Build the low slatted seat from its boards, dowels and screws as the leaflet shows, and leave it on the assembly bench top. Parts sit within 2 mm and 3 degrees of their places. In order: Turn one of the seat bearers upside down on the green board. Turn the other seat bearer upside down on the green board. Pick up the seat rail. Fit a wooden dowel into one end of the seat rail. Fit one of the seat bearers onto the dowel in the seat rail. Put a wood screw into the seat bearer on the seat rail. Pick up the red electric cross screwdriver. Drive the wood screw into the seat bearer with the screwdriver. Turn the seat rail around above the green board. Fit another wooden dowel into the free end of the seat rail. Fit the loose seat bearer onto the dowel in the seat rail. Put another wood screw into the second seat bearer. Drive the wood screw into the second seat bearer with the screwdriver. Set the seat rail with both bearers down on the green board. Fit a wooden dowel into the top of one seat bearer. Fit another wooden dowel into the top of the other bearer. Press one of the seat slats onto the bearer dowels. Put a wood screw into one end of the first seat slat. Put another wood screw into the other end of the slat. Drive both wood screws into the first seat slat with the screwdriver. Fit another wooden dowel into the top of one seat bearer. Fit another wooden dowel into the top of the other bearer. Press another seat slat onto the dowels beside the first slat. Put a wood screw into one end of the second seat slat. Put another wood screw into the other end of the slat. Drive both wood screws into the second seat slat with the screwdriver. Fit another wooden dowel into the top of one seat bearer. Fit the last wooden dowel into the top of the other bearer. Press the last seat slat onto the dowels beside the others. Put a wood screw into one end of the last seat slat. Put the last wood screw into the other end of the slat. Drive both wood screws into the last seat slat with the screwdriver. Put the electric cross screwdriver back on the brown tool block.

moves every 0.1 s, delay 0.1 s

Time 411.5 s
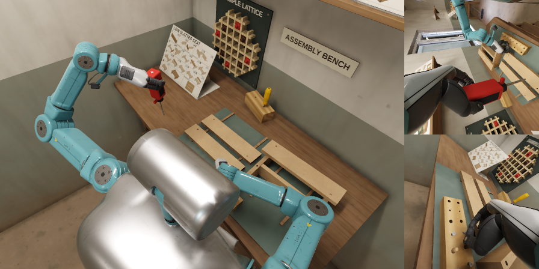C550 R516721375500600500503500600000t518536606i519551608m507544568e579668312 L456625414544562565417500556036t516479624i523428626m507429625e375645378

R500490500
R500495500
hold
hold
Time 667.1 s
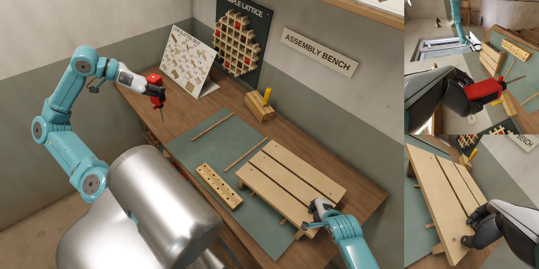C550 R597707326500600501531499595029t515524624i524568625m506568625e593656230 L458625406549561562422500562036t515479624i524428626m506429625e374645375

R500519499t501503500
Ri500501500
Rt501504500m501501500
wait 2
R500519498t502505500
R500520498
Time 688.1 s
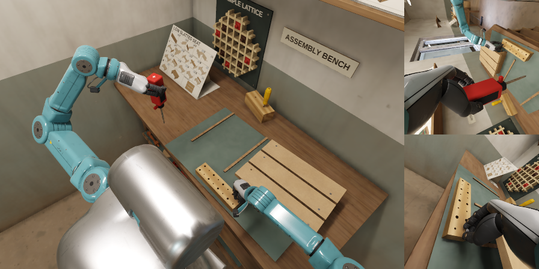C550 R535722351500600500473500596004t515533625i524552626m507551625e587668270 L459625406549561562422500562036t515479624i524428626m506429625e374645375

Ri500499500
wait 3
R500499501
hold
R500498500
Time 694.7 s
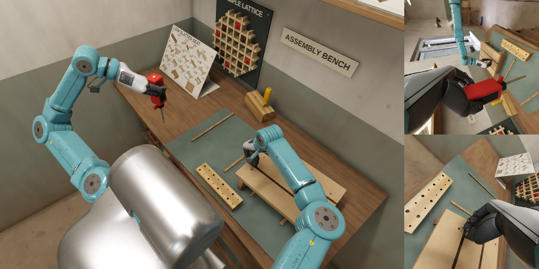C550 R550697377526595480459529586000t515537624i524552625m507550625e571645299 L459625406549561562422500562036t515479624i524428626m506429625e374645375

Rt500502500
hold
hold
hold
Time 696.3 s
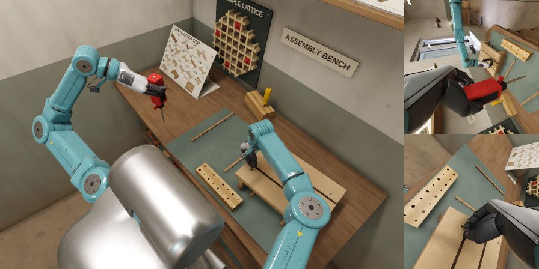C550 R549698377534589470462542582000t515537624i524552625m507550625e564644304 L459625406549561562422500562036t515479624i524428626m506429625e374645375

hold
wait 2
R500501500
R501502499
R501503500
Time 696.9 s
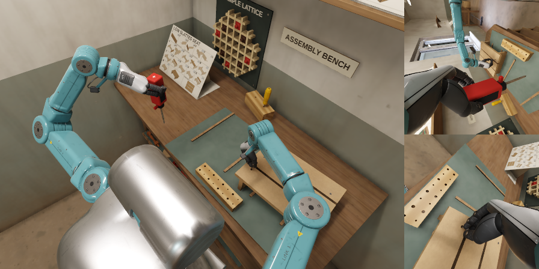C550 R549699377534589470462542582000t515537624i524552625m507550625e564644304 L459625406549561562422500562036t515479624i524428626m506429625e374645375

R500504500
R499504501
R499503501
R499503502
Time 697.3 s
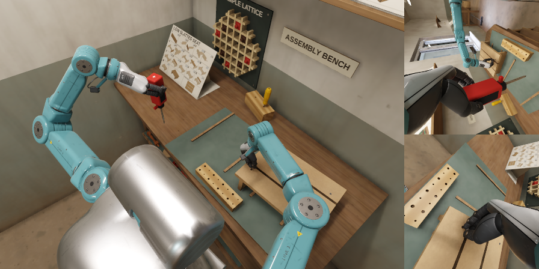C550 R549700377534589470462542582000t515537624i524552625m507550625e564645304 L459625406549561562422500562036t515479624i524428626m506429625e374645375

R499504502
R500504501
R500504500
R500504500
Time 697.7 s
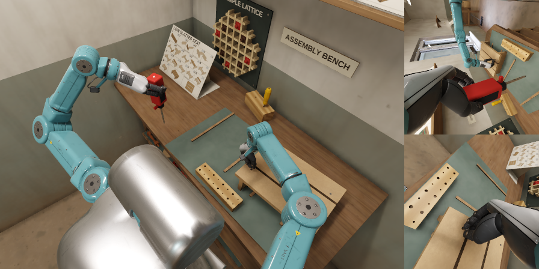C550 R549702378534589470462542582000t515537624i524552625m507550625e563646305 L459625406549561562422500562036t515479624i524428626m506429625e374645375

R500504500
hold
hold
hold
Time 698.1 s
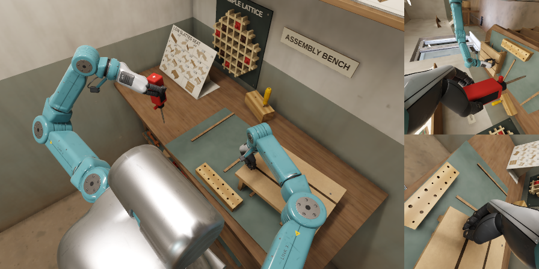C550 R549703378534589470462542582000t515537624i524552625m507550625e563647305 L459625406549561562422500562036t515479624i524428626m506429625e374645375

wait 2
Rt500501500
Rt500499500i500499500
Ri500501500m500501500
Rt500498500i500502500m500502500
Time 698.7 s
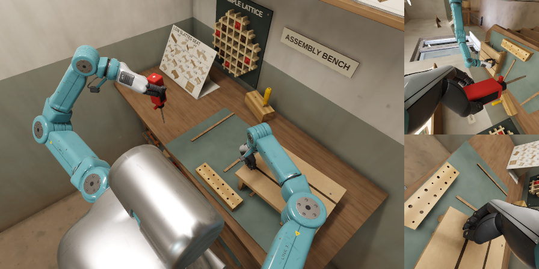C550 R549703378534589470462542582000t515536624i524553626m507550625e563647305 L459625406549561562422500562036t515479624i524428626m506429625e374645375

Rt500498500i500503500m500503500
Rt500497500i500504500m500504500
Rt500494500i500509500m500511500
Rt500496500
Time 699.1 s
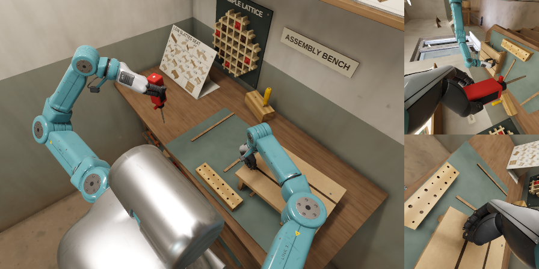C550 R549703378534589470462542582007t515533624i524556625m507554624e563647305 L459625406549561562422500562036t515479624i524428626m506429625e374645375

Rt500498500i500505500m500507501
hold
hold
hold
R500499500 L507499496500501500500
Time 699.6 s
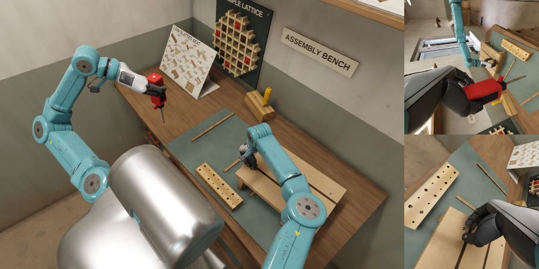C550 R549703378534589470462542582017t515530624i524563625m507563625e563647305 L459625406549561562422500562036t515479624i524428626m506429625e374645375

R500498500 L520500491500504500500
R500496500 L534502485500506501500
R500493500 L544503480500508501500
R500488500 L549502477500509501500
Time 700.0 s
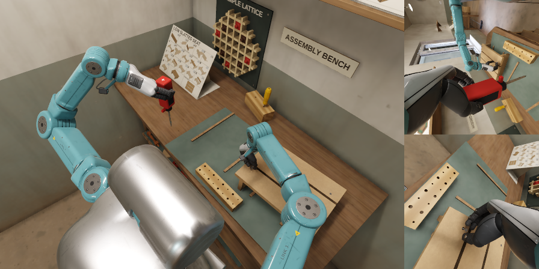C550 R549702378534589470462542582017t515530624i524563625m507563625e563647305 L469626402552562559426499567036t515479624i524428626m506429625e377643378

R500482499499500500500 L552501475500509501500
R504478494500500501500 L555500473500510500500
R511476485502501502500e520485483 L556500472500510500500e540480521
R520474474504502503500 L555499471500509500500
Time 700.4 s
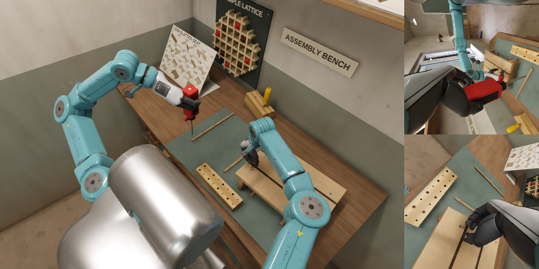C550 R550694376533590470462542582017t515530624i524563625m507563625e564643305 L491627391559563551436498577036t515479624i524428626m506429625e390636388

R526471465505503504500 L554498471500509500500
R530470459505503505500 L554499471499509500500
R533473454505503506500 L554500471499509500500e551484510
R535476451504502506500 L554500470500508500500e552482505
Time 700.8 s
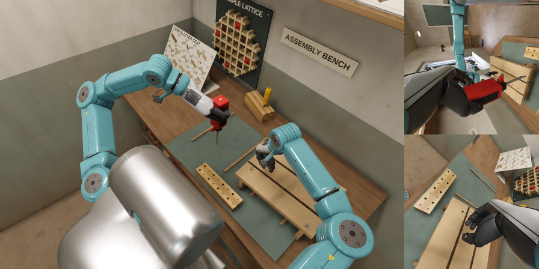C550 R561683362527593476463533587017t515530624i524563625m507563625e579638289 L514627379564564542446498584036t515479624i524428626m506429625e410628395

R537479449504503505500 L553500469501508500500e552485502
R537482448504503504500 L552501469500509500500e554490499
R538486448504503505500 L552502469499509500500e554492495
R538489448504502505500 L552503468500508499500e553493491
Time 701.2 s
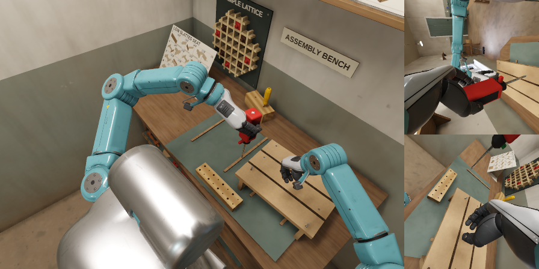C550 R575674341520596482464524590017t515530624i524563625m507563625e591638264 L537628366568565534457498590036t515479624i524428626m506429625e432622396

R539492447504502505500 L552503467501508499500e553495487
R538495446504502504500 L550505466500508499500e553499484
R538498447504503505500 L549507465500509499500e551502481
R538502448504503505500 L548510465500509499500e549504478
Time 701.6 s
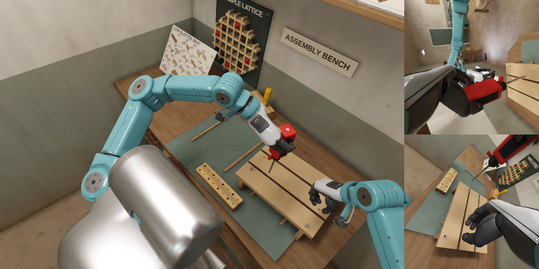C550 R591671319512599488466515593017t515530624i524563625m507563625e594641239 L559630351572564525468498595036t515479624i524428626m506429625e455620391

R538506448505503505500 L547513464501509499500e549507474
R536511450505503505500 L544517463501509499500e545512473
R533515455505503505500 L540522462501509499500e541514472
R526518464504502504500 L534524464501509498500e534514474
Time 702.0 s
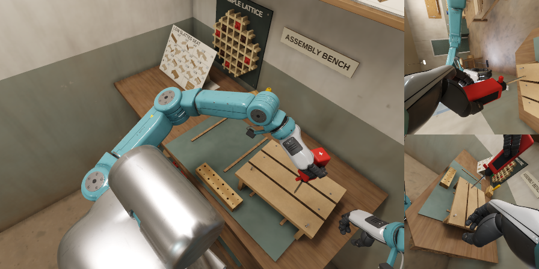C550 R606675298504600496469506595017t515530624i524563625m507563625e590645217 L578637335575564516481498598036t515479624i524428626m506429625e476624381

R519523474503502503500 L527526466501508498500e526511476
R511525484502502502500 L520528473501506499500e519508481
R505524493501501501500 L513528480501505499500e511505488
R501517498 L507526488501503499500e505506495
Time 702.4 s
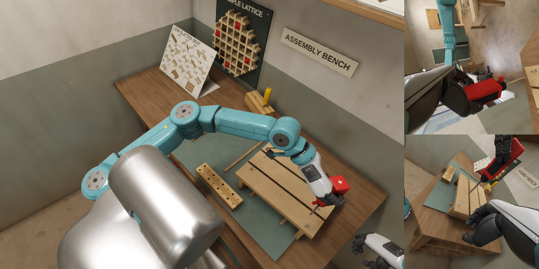C550 R614684288500600500471500596017t515530624i524563625m507563625e586647208 L589648322577563509491497600036t515479624i524428626m506429625e488628370

R499508501 L503523496e502507500
R499502501500500500500 L500516500
R500500500 L499507500
L499501500
